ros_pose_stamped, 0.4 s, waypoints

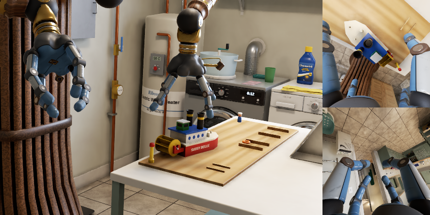R 566 -543 278, 63 -39 -67, 74 3 68, 56, tips 0 -38 179, 38 0 179, 0 38 179, -38 0 179. L 546 63 165, 1 0 -100, 97 -25 0, 195, tips 0 111 179, 146 0 157, 0 -109 179, -144 0 160. Base. Camera 1259 -1305 498, -49 84 -22, 86 52 6
right_pose: {position: {x: 0.5657, y: -0.5433, z: 0.2784}, orientation: {x: 0.686, y: 0.603, z: 0.117, w: 0.390}}
right_gripper: {position: 0.0565}
right_thumb: {thumb_x: 0.0000, thumb_y: -0.0383, thumb_z: 0.1792}
right_index: {index_x: 0.0378, index_y: -0.0001, index_z: 0.1788}
right_middle: {middle_x: 0.0003, middle_y: 0.0378, middle_z: 0.1786}
right_ring: {ring_x: -0.0377, ring_y: -0.0002, ring_z: 0.1791}
left_pose: {position: {x: 0.5461, y: 0.0625, z: 0.1648}, orientation: {x: 0.791, y: 0.612, z: 0.002, w: 0.001}}
left_gripper: {position: 0.1954}
left_thumb: {thumb_x: 0.0000, thumb_y: 0.1111, thumb_z: 0.1788}
left_index: {index_x: 0.1460, index_y: 0.0000, index_z: 0.1575}
left_middle: {middle_x: 0.0002, middle_y: -0.1091, middle_z: 0.1789}
left_ring: {ring_x: -0.1437, ring_y: 0.0000, ring_z: 0.1597}
base: {forward: 0.0000, left: 0.0000, turn_left: 0.000}

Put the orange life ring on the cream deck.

right_pose: {position: {x: 0.5655, y: -0.5433, z: 0.2785}, orientation: {x: 0.686, y: 0.603, z: 0.117, w: 0.390}}
right_gripper: {position: 0.0563}
right_index: {index_x: 0.0378, index_y: 0.0000, index_z: 0.1787}
right_middle: {middle_x: 0.0003, middle_y: 0.0379, middle_z: 0.1786}
right_ring: {ring_x: -0.0375, ring_y: -0.0002, ring_z: 0.1791}
left_pose: {position: {x: 0.5490, y: 0.0675, z: 0.1672}, orientation: {x: 0.774, y: 0.633, z: 0.002, w: 0.001}}
left_gripper: {position: 0.1860}
left_thumb: {thumb_x: 0.0000, thumb_y: 0.0994, thumb_z: 0.1786}
left_index: {index_x: 0.1459, index_y: 0.0000, index_z: 0.1576}
left_middle: {middle_x: 0.0002, middle_y: -0.1014, middle_z: 0.1788}
left_ring: {ring_x: -0.1464, ring_y: 0.0000, ring_z: 0.1571}
base: {forward: 0.0000, left: -0.0001, turn_left: 0.000}
